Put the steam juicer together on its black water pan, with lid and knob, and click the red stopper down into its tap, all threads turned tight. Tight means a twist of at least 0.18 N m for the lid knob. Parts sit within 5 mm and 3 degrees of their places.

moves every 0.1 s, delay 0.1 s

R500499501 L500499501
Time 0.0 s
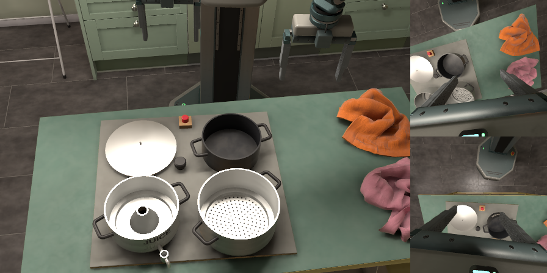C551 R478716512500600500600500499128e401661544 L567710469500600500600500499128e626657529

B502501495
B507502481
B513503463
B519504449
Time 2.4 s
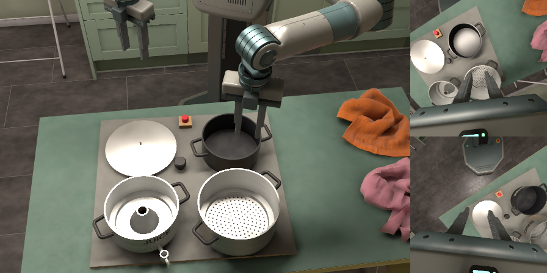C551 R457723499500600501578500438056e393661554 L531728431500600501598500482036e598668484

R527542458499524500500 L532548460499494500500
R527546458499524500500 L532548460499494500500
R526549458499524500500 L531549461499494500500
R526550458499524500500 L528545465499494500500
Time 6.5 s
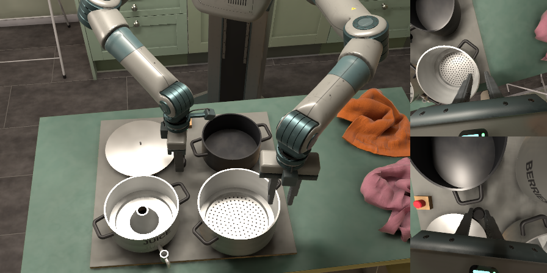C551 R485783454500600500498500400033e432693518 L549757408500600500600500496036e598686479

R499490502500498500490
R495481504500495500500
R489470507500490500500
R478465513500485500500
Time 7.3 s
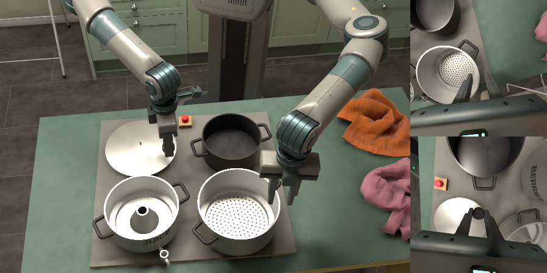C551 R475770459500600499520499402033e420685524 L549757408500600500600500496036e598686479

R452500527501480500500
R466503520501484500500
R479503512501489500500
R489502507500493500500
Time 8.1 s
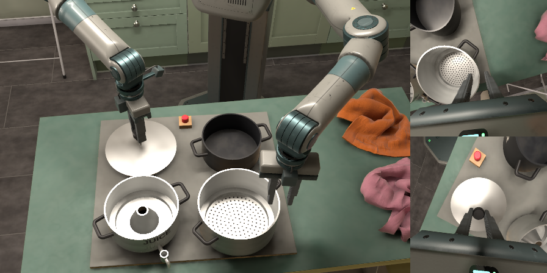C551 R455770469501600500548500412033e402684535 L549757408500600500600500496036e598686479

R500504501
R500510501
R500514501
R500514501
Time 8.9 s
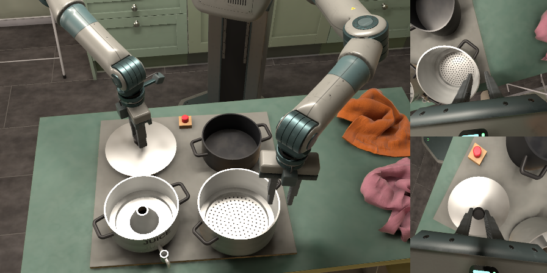C551 R455776470501600500544500410033e403688534 L549757408500600500600500496036e598686479

R500501501500548500500e505496497
R500501501499558500500
R500501501500564500500
R500501501500566500500e505493498
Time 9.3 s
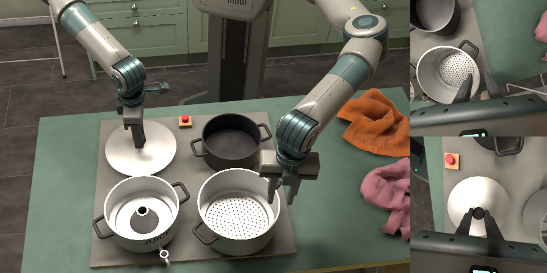C551 R455776470501600500495500400033e403686534 L549757408500600500600500496036e598686479

R500501501500567500500
R500501501500567500500
R500501501500566500500e507492497
R500501501500566500500
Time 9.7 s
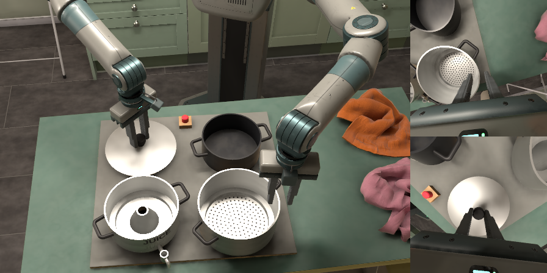C551 R455776470501600500420500439033e405682534 L549757408500600500600500496036e598686479

R500501501500566500500
R500501501500567500500
R500501501500567500500e511488496
R500501501500567500500
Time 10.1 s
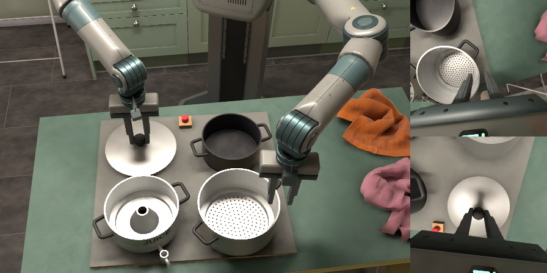C551 R455777470500600499401500512033e407678534 L549757408500600500600500496036e598686479

R500501501500567500500
R500501501500567500500
R500501501500566500500
R500501501500566500500
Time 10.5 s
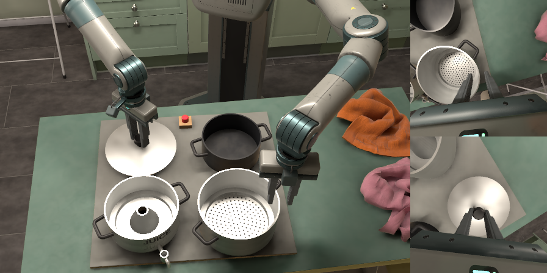C551 R455777470500600500430500571033e409675533 L549757408500600500600500496036e598686479

R500501501500566500500e514489495
R500501501500567500500
R500501501500567500500
R500501501500565500500
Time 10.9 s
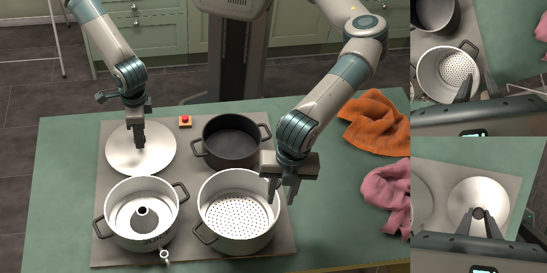C551 R455777470499600500509500600033e414669533 L549757408500600500600500496036e598686479

R500501501500557500500
R500501501500546500500
R500501501500529500500
hold
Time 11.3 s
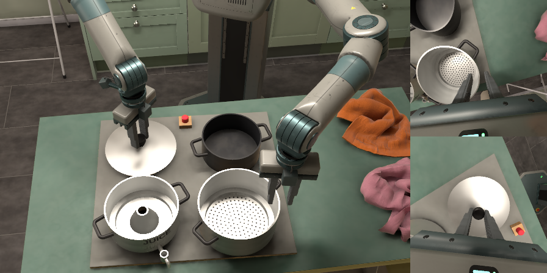C551 R455777470499600500558500581033e417665532 L549757408500600500600500496036e598686479

hold
hold
hold
R500501501500500499513
hold
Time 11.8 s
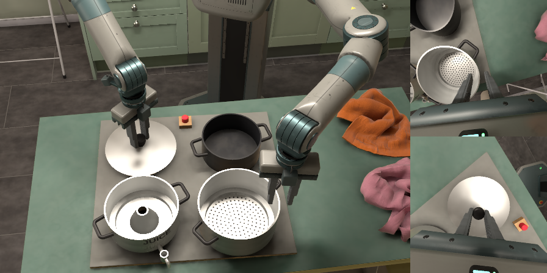C551 R455777470499600501564500577033e418664532 L549757408500600500600500496036e598686479

hold
hold
R499499502500498500500
R499498502500484500500
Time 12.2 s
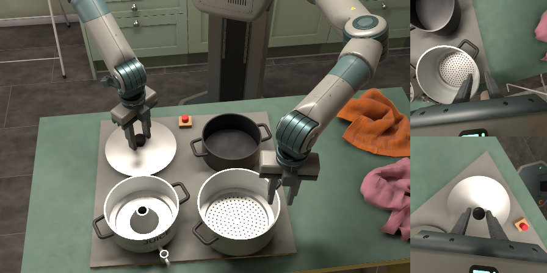C551 R455777469500600501564499577046e418665532 L549757408500600500600500496036e598685479

R499498501500467500500
R500498501500451500500e485521500
R500498501499441500500
R500498501499436500500
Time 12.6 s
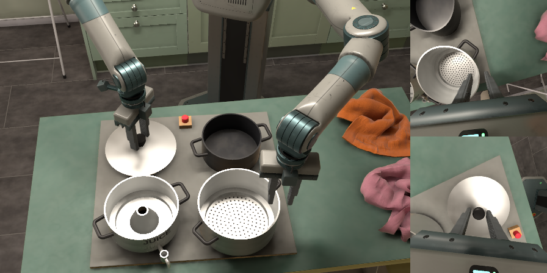C551 R455777469500600501530499595046e413669533 L549757408500600500600500496036e598686479

R499498501499434500500
R500499502500433500500
R499499502500433500500
R500499501500433500500
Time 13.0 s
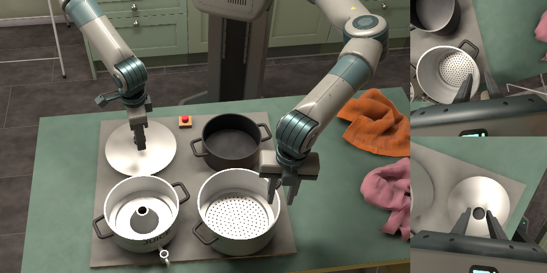C551 R455776470500600500455500590046e409675533 L549757408500600500600500496036e598685479

R500499501500433500500
R500499501500433500500
R499500501500433500500
R500499501499433500500e495513500
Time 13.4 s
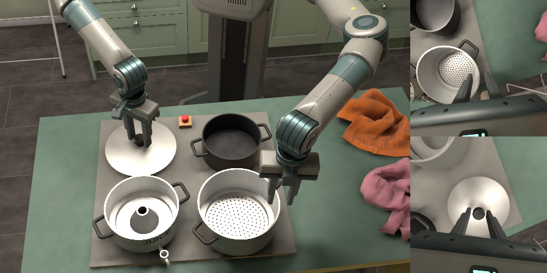C551 R455776469499600500405499532046e406680534 L549757408500600500600500496036e598685479

R500500501500433500500
R500499501500433500500
R500499501500433500500
R500499501500434499500e497512499
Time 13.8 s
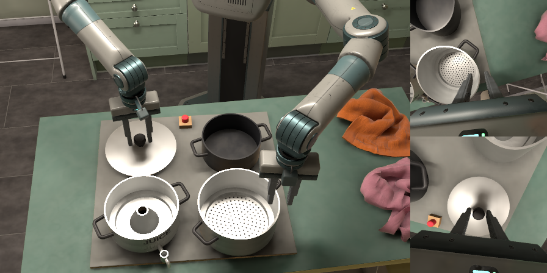C551 R455776469500600500410499456046e404684534 L549757408500600500600500496036e598686479

R499499502500433500500
R500499501500433500500
R500499502500433500500
R500500502500433500500
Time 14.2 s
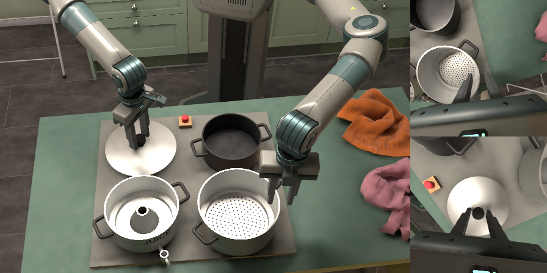C551 R455776469500600500467500406046e403687534 L549757408500600500600500496036e598686479

R500499501500433500500e499509499
R500499501500433500500
R500499501500433500500
R499499502500433500500
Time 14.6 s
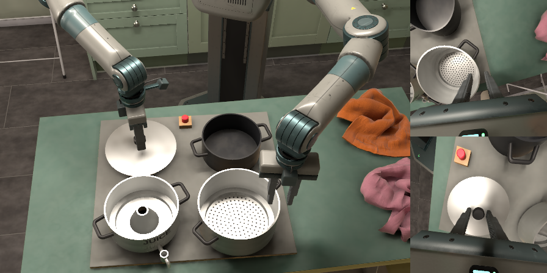C551 R455776469500600500542500409046e402690534 L549757408500600500600500496036e598685479

R499499501500433500500
R500499501500433500500e501508498
R500500502500433500500
R500499501500433500500
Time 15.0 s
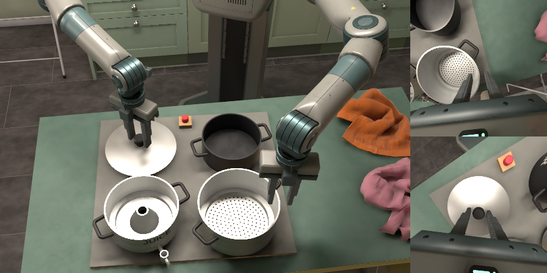C551 R455777470500600500594500465046e402692534 L549757408500600500600500496036e598685479

R500499501500435500500
R499499501500443500500e502505498
R500499502500454500500
R500499501500471500500
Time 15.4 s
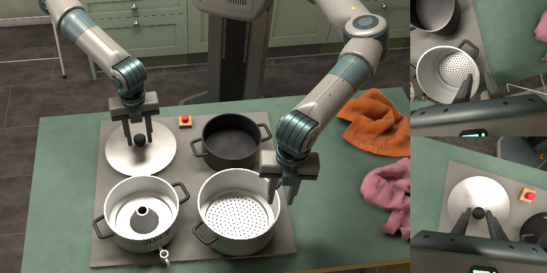C551 R455777469500600501593499536046e401694534 L549757408500600500600500496036e598686479

hold
hold
R500499501499499500460
R500499502499500500460
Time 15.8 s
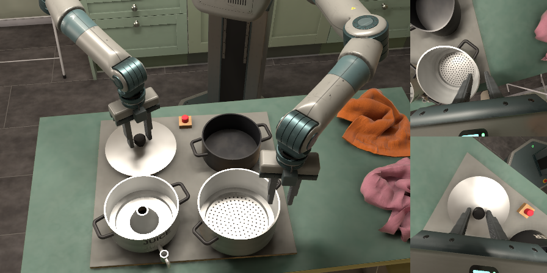C551 R455776469500600501585499553046e401694534 L549757408500600500600500496036e598686479

R500499502500500500465
hold
R500499501500503500500
R500500501500516500500
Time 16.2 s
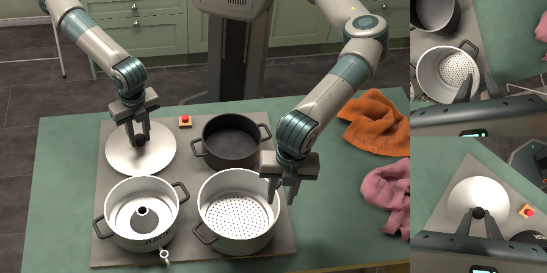C551 R455776470500600501585500553033e401694534 L549757408500600500600500496036e598686479

R500501501500533500500
R500501501500549500500
R500502501500559500500e503498498
R500502501500565500500
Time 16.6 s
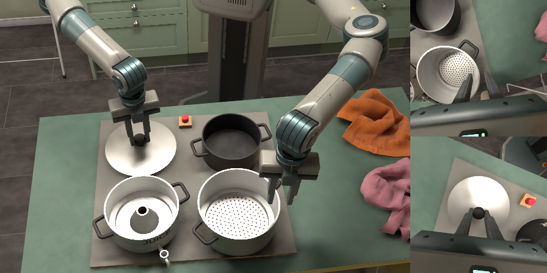C551 R455776470500600501599500517033e401693534 L549757408500600500600500496036e598686479

R500502501500567500500
R500502501500567500500
R500502501500567500500e504494498
R500502501500567500500
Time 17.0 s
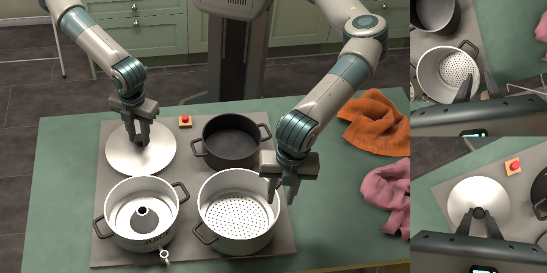C551 R455777470501600500582500443033e402691534 L549757408500600500600500496036e598686479

R501502501500568500500
R501502501500568500500
R501502501500568500500
R500502501500567500500e504495498
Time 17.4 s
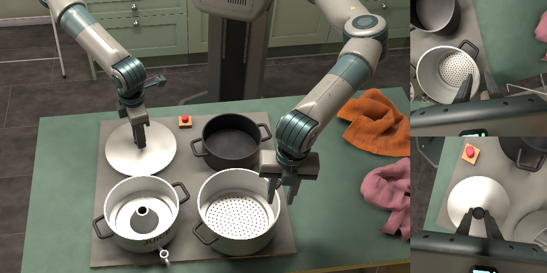C551 R455777470501600500518500402033e402689534 L549757408500600500600500496036e598686479

R500502501500567500500
R500502501500567500500
R500502500500568500500
R500502500500568500500e507492497
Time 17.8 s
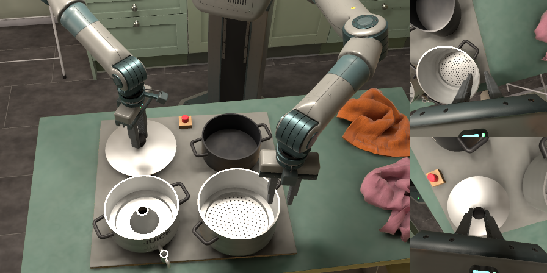C551 R455777470500600500444500417033e403686534 L549757408500600500600500496036e598686479

R500502500500568500500
R500502501500567500500
R500502501500567500500
R500502500500568500500
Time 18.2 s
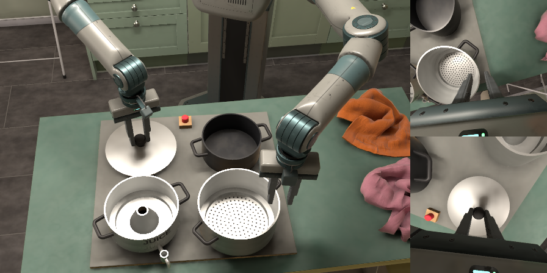C551 R455777470500600500404500471033e405683534 L549757408500600500600500496036e598686479

R499502500500568500500e508491497
R499502500500568500500
R499502501500567500500
R499502501500567500500
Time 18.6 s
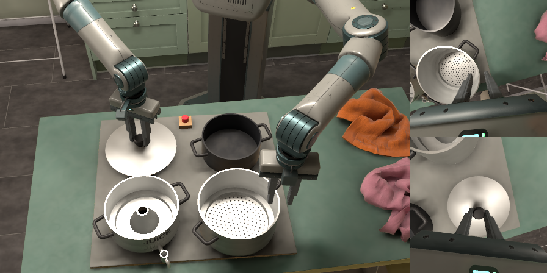C551 R455777470499600500417500555033e407678533 L549757408500600500600500496036e598686479

R499502501500568500500
R499502501500568500500e511489497
R499502501500568500500
R499502501500567500500
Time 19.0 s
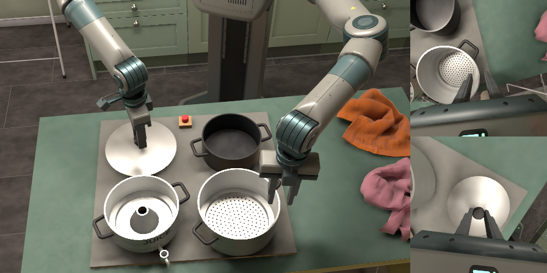C551 R455777469500600500480500598033e410674533 L549757408500600500600500496036e598686479

R499502502500566500500
R499502502500558500500
R499502502500547500500
R499502502500529500500
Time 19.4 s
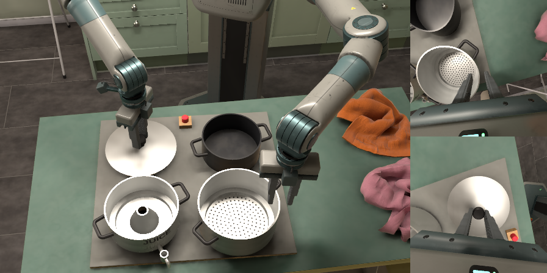C551 R455777469500600501550500587033e414670533 L549757408500600500600500496036e598686479

R499502502500515500500
hold
hold
hold
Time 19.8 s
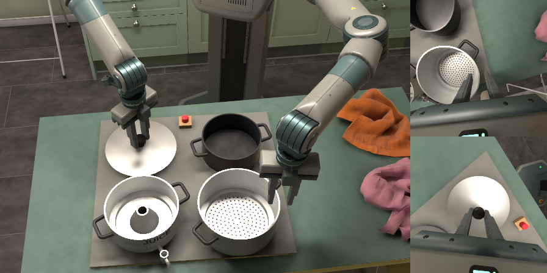C551 R455777469500600501566500575033e414669533 L549757408500600500600500496036e598686479

hold
R499502502500500500513
hold
hold
hold
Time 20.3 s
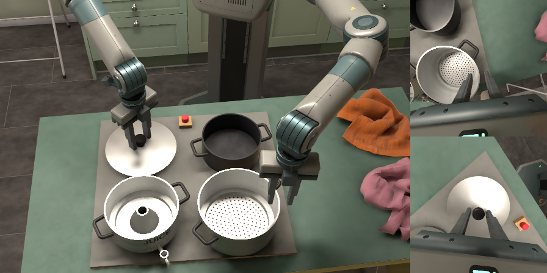C551 R455778469500600501566499575046e414669532 L549757408500600500600500496036e598686479

R499498502500491500500
R499498502500475500500
R499498501500458500500
R499498501499445500500
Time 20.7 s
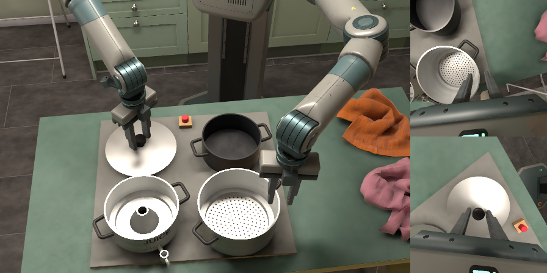C551 R455777470500600501553499585046e413671533 L549757408500600500600500496036e598686479

R500498501499438500500
R500499502500434500500e492516499
R500499501500433500500
R500499501500433500500
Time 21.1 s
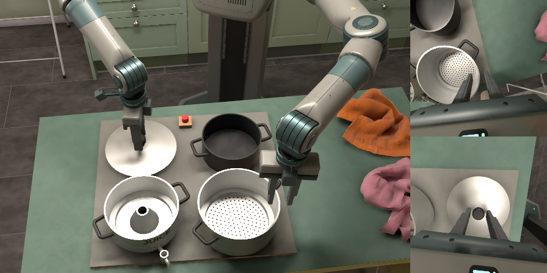C551 R455777470499600500485500599046e409675533 L549757408500600500600500496036e598686479

R500499501500433500500
R500499501500433500500
R499499501500433500500e494514500
R499499501500433500500
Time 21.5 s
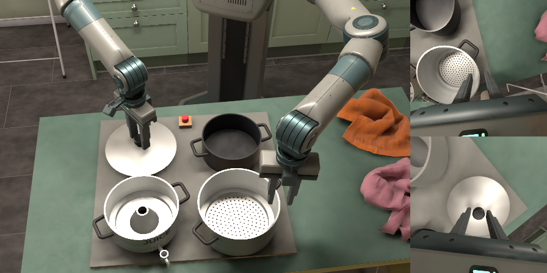C551 R455777469499600500426499567046e407679533 L549757408500600500600500496036e598686479

R500499501500433500500
R501500502500433500500
R500499501500433500500e496512500
R499499501500433499500
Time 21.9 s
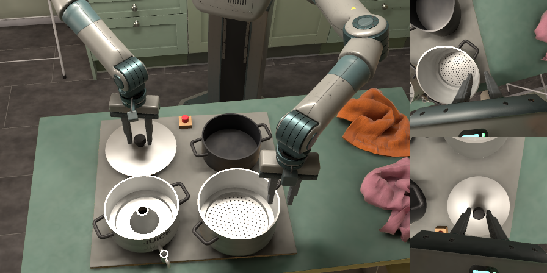C551 R455777469499600500400499495046e405682534 L549757408500600500600500496036e598685479

R499499501500433499500
R499499501500433500500
R500500502500432500500e499509499
R501500502500432500500
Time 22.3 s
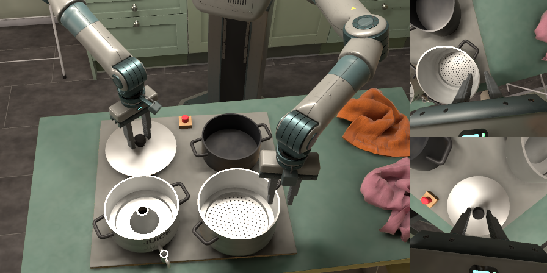C551 R455777469500600500440500420046e403687534 L549757408500600500600500496036e598686479

R500499501500433500500
R500499501500433500500
R499499501500433500500
R500499502500433500500
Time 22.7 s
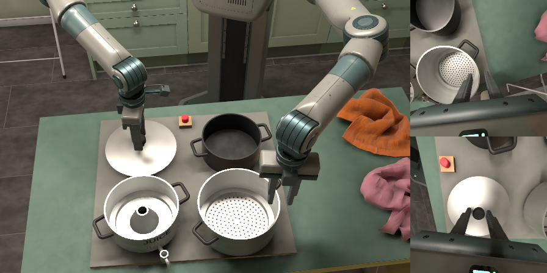C551 R455777469500600500514500401046e402690534 L549757408500600500600500496036e598686479

R500499501500433500500e500508499
R500499501500433500500
R500499501500433500500
R500499502500433500500
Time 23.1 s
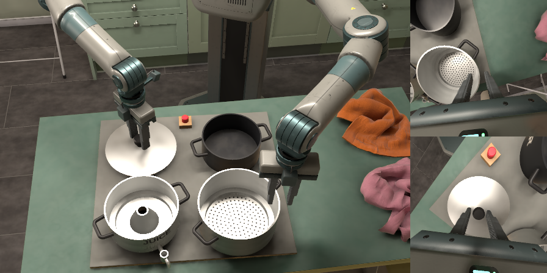C551 R455777469500600500580500440046e402692534 L549757408500600500600500496036e598686479

R500499502500433500500e501507498
R499499501500432500500
R499499501500438500500
R500500501500447500500
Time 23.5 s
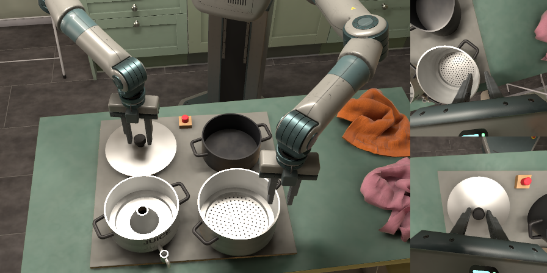C551 R455777470500600501600500504046e401693534 L549757408500600500600500496036e598685479

R500500501500462500500
hold
hold
hold
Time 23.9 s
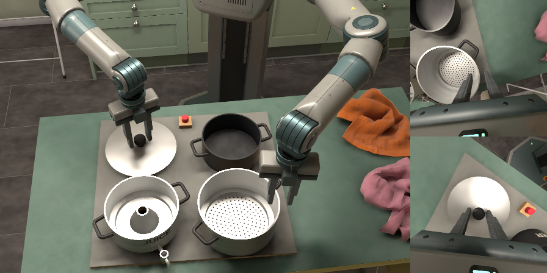C551 R455777469500600501586500551046e401695534 L549757408500600500600500496036e598686479

R500498502500499500460
R500499502500500500460
R500499501500500500460
hold
